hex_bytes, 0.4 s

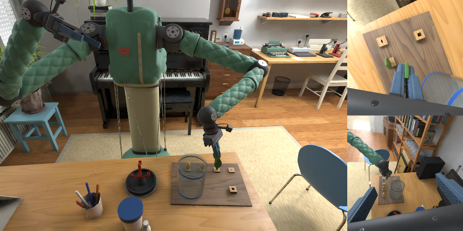R -295 154 709, 89 37 -25, -9 -39 -92, 110. L 228 671 694, 31 93 -21, -56 0 -83, 5. Camera 840, 1 55 84, 100 -2 0

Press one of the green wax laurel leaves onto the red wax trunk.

8008007FF80080080000051BA1C58A6AC7EEB48FFB
